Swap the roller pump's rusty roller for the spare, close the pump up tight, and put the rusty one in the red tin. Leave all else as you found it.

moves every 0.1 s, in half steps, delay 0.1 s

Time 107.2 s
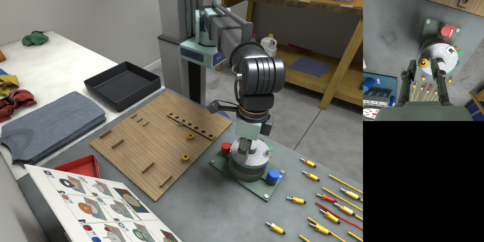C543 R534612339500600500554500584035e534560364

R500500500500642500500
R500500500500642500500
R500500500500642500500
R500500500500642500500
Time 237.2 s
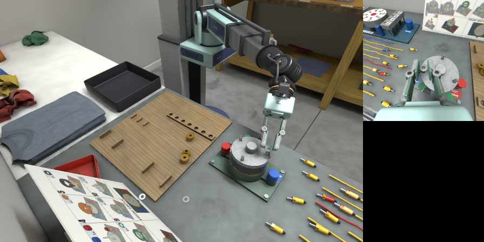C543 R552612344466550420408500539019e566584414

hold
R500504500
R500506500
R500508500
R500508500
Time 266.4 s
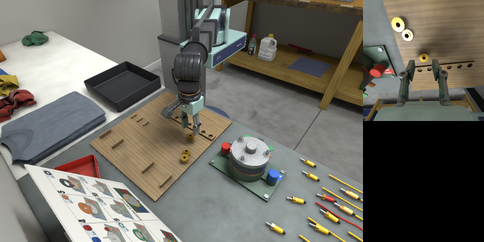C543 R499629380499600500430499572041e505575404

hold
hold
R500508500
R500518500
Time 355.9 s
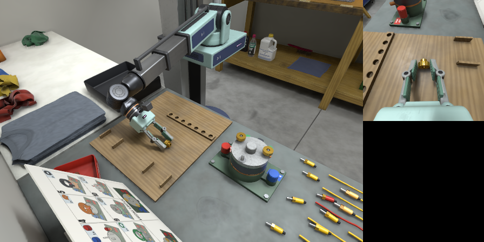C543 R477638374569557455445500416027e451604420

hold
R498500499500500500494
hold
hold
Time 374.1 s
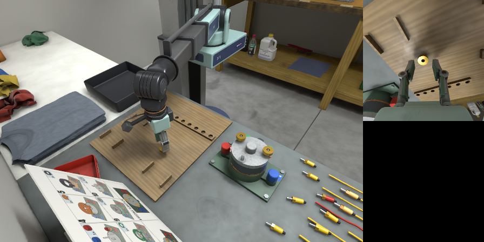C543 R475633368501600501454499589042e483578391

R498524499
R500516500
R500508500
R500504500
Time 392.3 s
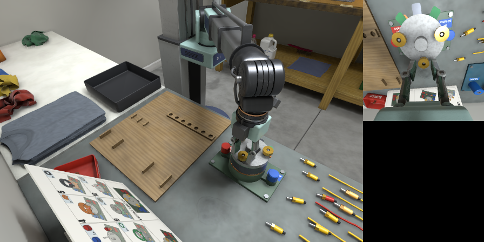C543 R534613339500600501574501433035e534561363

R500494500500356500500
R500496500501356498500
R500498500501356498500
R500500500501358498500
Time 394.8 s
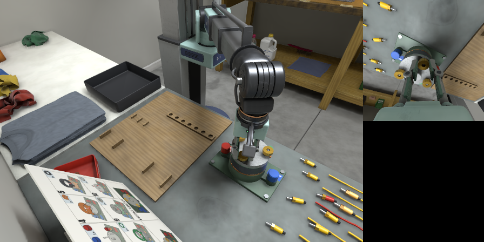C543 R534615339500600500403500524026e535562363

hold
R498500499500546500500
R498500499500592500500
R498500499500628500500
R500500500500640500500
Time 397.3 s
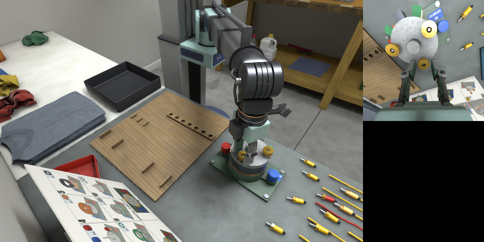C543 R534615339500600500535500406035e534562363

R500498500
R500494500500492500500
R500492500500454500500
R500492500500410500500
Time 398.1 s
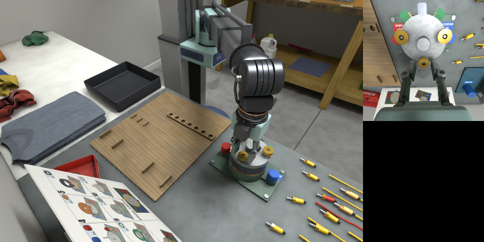C543 R534613339500600500586500449035e534560364

R500496500500358500500
R500498500500356500500
R500500500500356500500
R500500500500356500500
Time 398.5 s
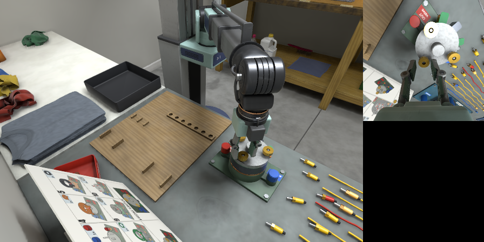C543 R534613339500600500596500529035e534560364

R500500500502358501500
R500500500502358501500
R500500500500356500500
R500500500501356498500
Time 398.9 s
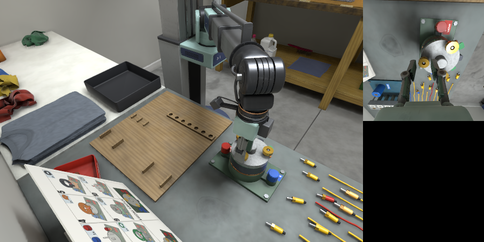C543 R534613339500600500553500585035e534560363

R500502500501356498500
R500504500500358500500
R500506500500358500500
R500506500500358500500
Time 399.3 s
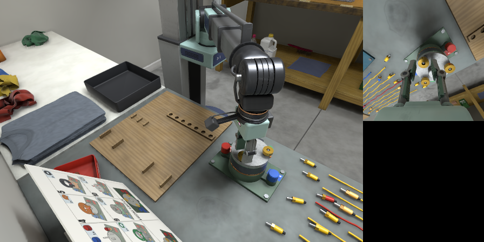C543 R534613339500600500473500596035e534560363

R500506500500356500500
R500506500500364500500
R500506500500402500500
R500508500
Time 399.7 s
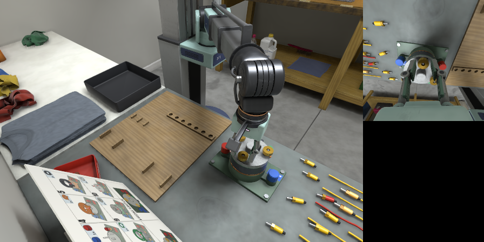C543 R534614339500600500408500538035e534561364

hold
R500504500500496500500
hold
R500500500500500500483
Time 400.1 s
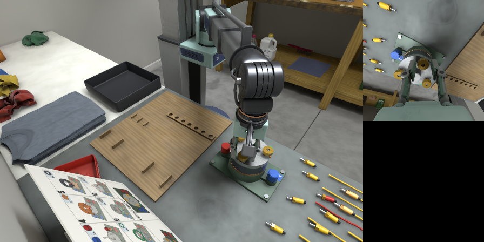C543 R534615339500600500403500525035e534562364

hold
hold
hold
hold
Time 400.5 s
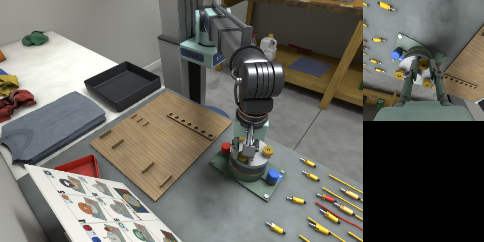C543 R534615339500600500403500524027e534562364

hold
R498500499500546500500
R498500499500592500500
R498500499500628500500
R498500499500640500500
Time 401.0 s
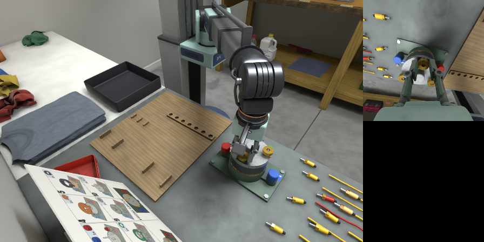C543 R534615339500600500414500552027e534562363

R498500499500642500500
R498500499500644500500
R498500499500644500500
R498500499499644502500
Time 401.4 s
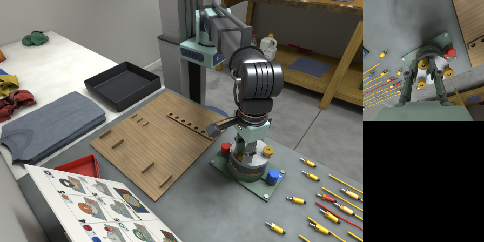C543 R534615339500600500489500599027e534562363

R498500499499644502500
R498500499499644502500
R498500499500646500500
R498500499500646500500
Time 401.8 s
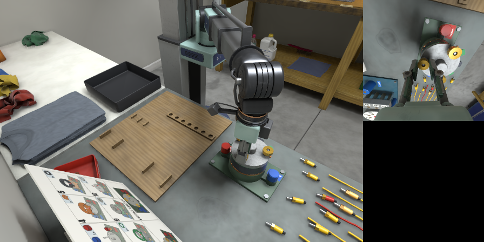C543 R534615339500600500557500582027e534562364

R498500499500646500500
R498500499500644500500
R498500499500644500500
R498500499500644500500
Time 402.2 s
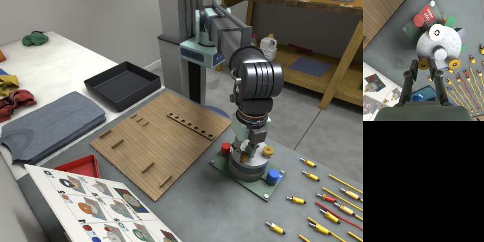C543 R534615339500600500599500513027e534562364

R498500499499644502500
R498500499499644502500
R498500499502644501500
R498500499502638501510
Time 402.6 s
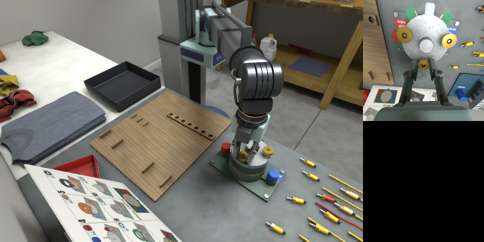C543 R534615339500600500570500429027e534562364

R498500499502600501508
hold
hold
R500500500499504502500
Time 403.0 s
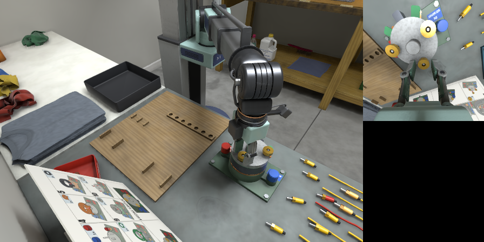C543 R534615339500600501533501406035e534562363

R500496500
R500492500500492500500
R500490500500454500500
R500492500500410500500
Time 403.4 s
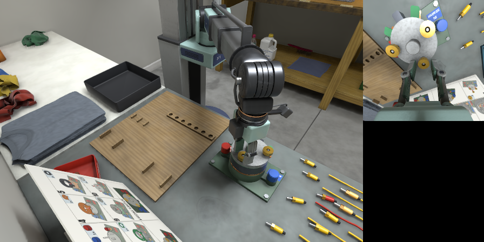C543 R534614339500600501535501406035e534562363

R500494500500376500500
R500494500501362498500
R500494500501358498500
R500494500501358498500
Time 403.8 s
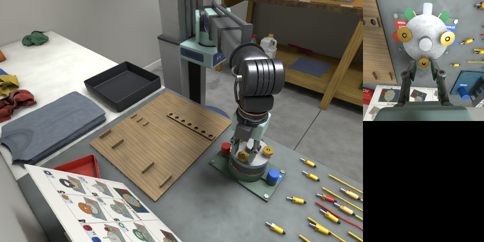C543 R534613339500600501586500449035e534560363

R500496500500356500500
R500498500500356500500
R500500500500356500500
R500500500500358500500
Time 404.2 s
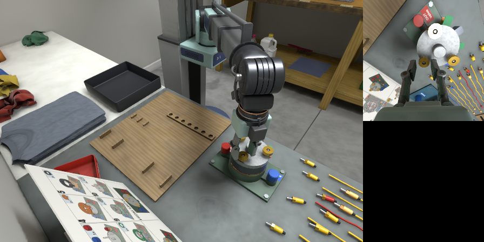C543 R534613339500600500592500539035e534560363

R500500500500358500500
R500500500500358500500
R500500500501356498500
R500500500501356498500
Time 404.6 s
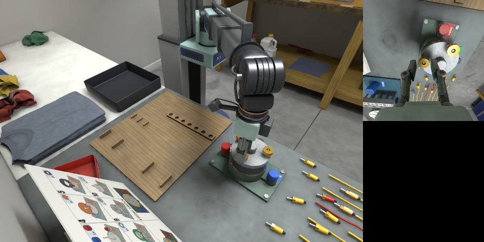C543 R534613339500600500544500590035e534560363

R500502500500356500500
R500504500500358500500
R500506500500358500500
R500506500500356500500
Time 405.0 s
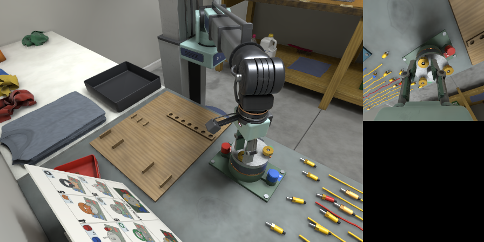C543 R534613339500600500463500593035e534560363

R500506500500356500500
R500506500500364500500
R500508500500402500500
R500510500
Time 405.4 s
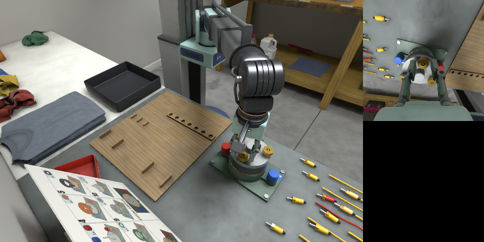C543 R534614339500600500408499538035e534561364

hold
hold
hold
R500500500500500500483
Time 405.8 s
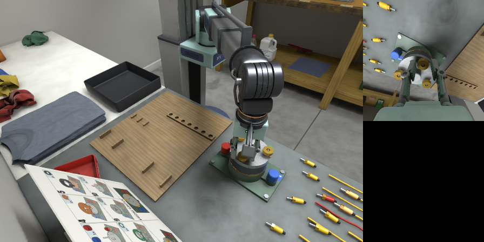C543 R534615339500600500403500524035e534562364

hold
hold
hold
hold
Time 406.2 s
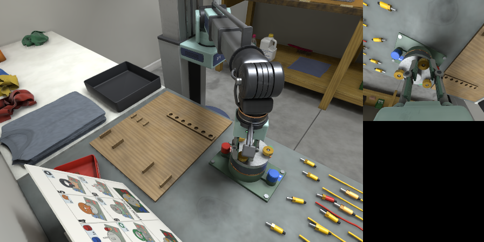C543 R534615339500600500403500524027e534562364

hold
R498500499500546500500
R498500499500592500500
R498500499500628500500
R498500499500640500500
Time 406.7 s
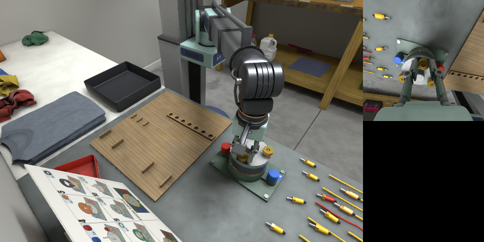C543 R534615339500600500414500551027e534562364

R498500499500644500500
R498500499500646500500
R498500499500646500500
R498500499500644500500
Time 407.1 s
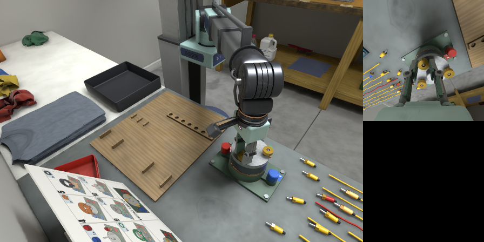C543 R534615339500600500479500598027e534562363

R498500499500644500500
R498500499499644502500
R498500499499646502500
R498500499499646502500
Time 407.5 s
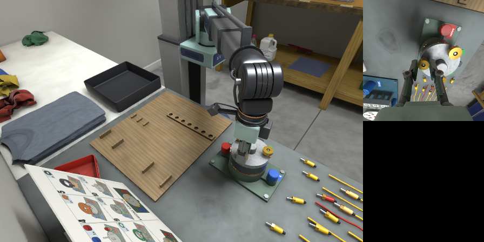C543 R534615339500600500566500576027e534562364

R498500499500644500500
R498500499500644500500
R498500499499644502500
R498500499499644502500
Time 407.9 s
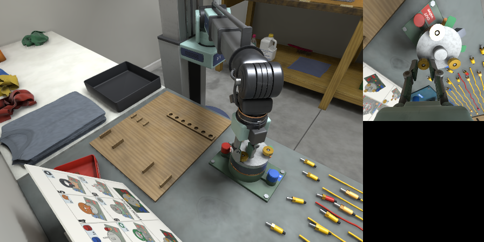C543 R534615339500600500599500513027e534562364

R498500499499644502500
R498500499501644503500
R498500499501646503500
R498500499501638503510
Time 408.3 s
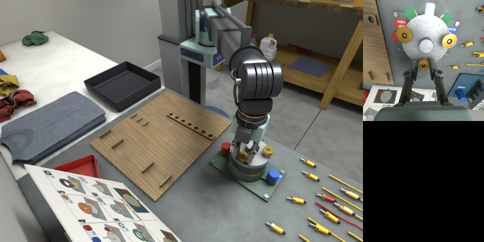C543 R534615339500600500577500436027e534562364

R498500499499600502508
hold
R498500499500520500500
hold
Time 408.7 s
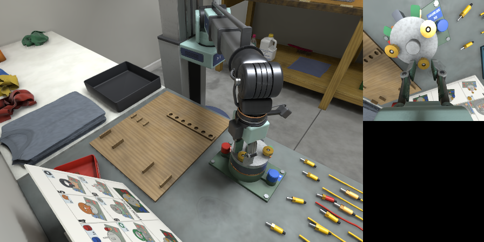C543 R534615339500600500534500406035e534562364

R500496500
R500492500500492500500
R502490501500454500500
R500490500500410500500
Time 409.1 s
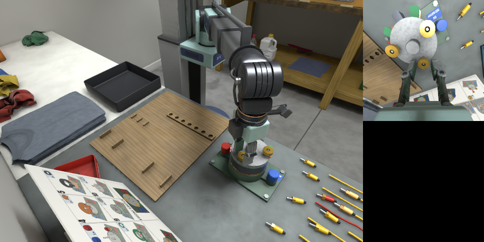C543 R534614339500600500535500406035e534562364

R500492500500376500500
R500494500500362500500
R500494500500358500500
R500494500500356500500
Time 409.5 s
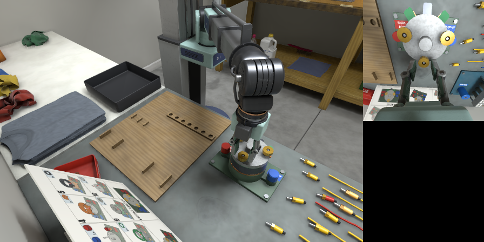C543 R534613339500600500586500449035e534560364

R500496500500356500500
R500498500500356500500
R500500500500358500500
R500500500500358500500
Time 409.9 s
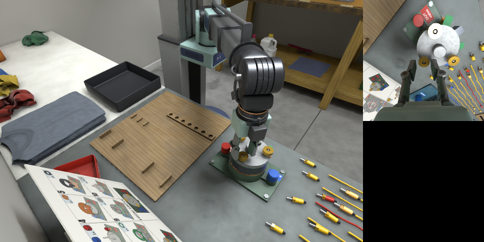C543 R534613339500600500596500529035e534560364

R500500500500358500500
R500500500500356500500
R500500500500356500500
R500500500500356500500
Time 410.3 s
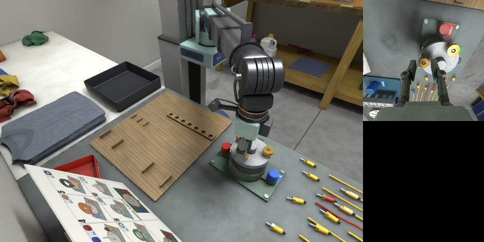C543 R534613339500600500544500590035e534560364

R500502500500356500500
R500504500500358500500
R500504500500358500500
R500506500500358500500
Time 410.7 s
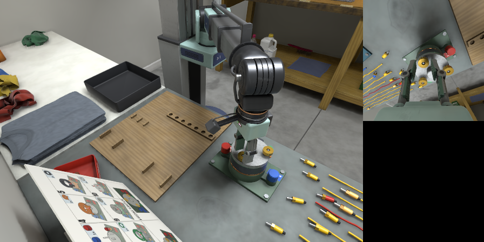C543 R534613339500600500463500593035e534560364

R500506500500356500500
R500506500500364500500
R500508500500402500500
R500510500
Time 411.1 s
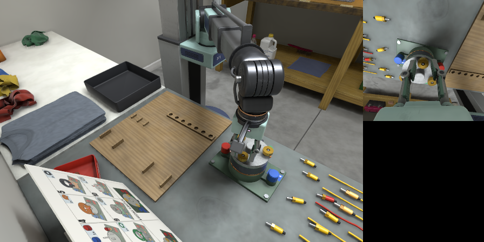C543 R534614339500600500405500532035e534561364

R500510500
R500506500500496500500
hold
R500500500500500500483
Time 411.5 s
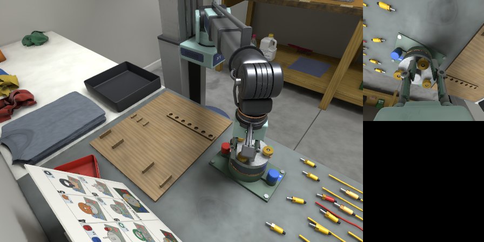C543 R534615339500600500403500525035e534562364

hold
hold
hold
hold
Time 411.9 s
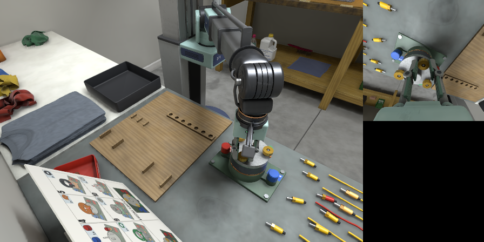C543 R534615339500600500403500524027e534562364

hold
R500500500500544500500
R498500499500590500500
R498500499502624501500
R498500499502636501500
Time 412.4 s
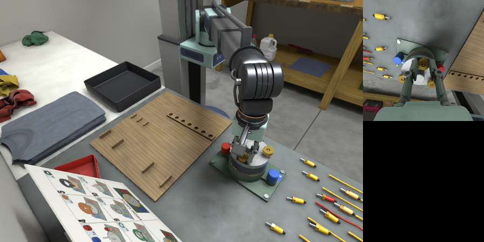C543 R534615339500600500414500551027e534562364

R498500499500638500500
R500500500499640502500
R500500500501640503500
R500500500501640503500
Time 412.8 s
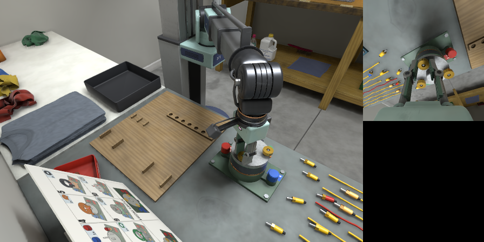C543 R534615339500600500487500599027e534562364

R498500499500640500500
R498500499500640500500
R498500499500640500500
R498500499500640500500
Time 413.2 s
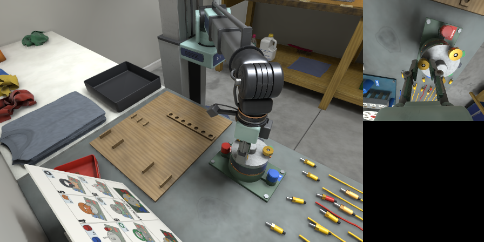C543 R534615339500600500554500584027e534562364

R498500499500640500500
R498500499500640500500
R499500497500640500500
R499500497500640500500
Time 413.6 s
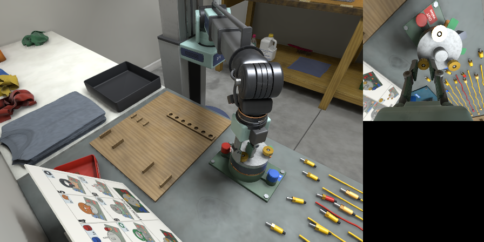C543 R534615339500600500599500510027e534562364

R498500499499640502500
R498500499501642503500
R497502501501642503500
R498502499500634500500
